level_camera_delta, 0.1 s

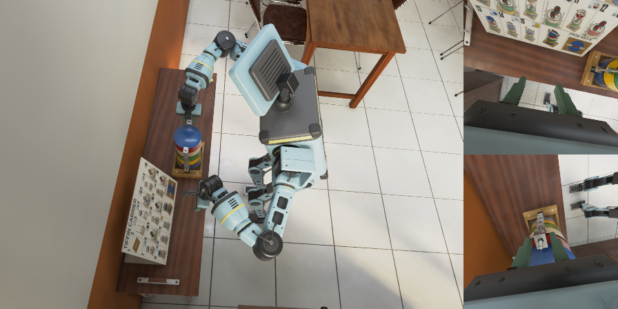R -79 1327 884, 0 100 0, 100 0 -5, 36. L -20 1365 481, -26 97 1, 4 0 100, 57. Base. Camera 1586, 9 88 47, 100 -10 0

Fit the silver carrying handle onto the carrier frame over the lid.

R503481509 L500500500500500500500 B500500500
